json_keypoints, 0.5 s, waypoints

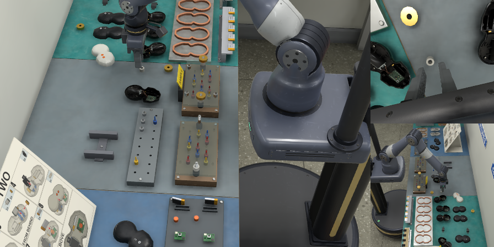R 515 -203 844, 0 0 -100, 2 100 0, 26. Base. Camera 313 1020 1902, 3 -67 -74, -100 -5 0
{"arm": {"points": [515.3, -203.4, 964.3, 515.0, -226.0, 844.2, 515.9, -180.2, 844.3]}, "base": [0.0, 0.0, 0.000]}

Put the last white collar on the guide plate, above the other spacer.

{"arm": {"points": [508.1, -205.3, 934.7, 508.1, -228.1, 814.7, 509.0, -182.3, 814.7]}}
